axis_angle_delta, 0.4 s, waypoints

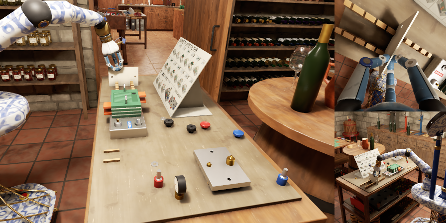R 624 268 117, 30 5 -95, 0 -100 -5, 0, tips 0 -10 146, 4 4 146, -6 4 145. Base. Camera 594 -962 479, 22 87 -45, 97 -23 4

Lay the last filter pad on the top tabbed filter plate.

position: -0.7 -0.2 4.5; rotation: 0.46 -0.55 -0.70 2.9; gripper: 4.6; thumb: 0.0 3.2 -2.4; index: -3.5 -2.1 -3.9; middle: 3.5 -2.1 -3.7
base: 0.0 0.0 0.0
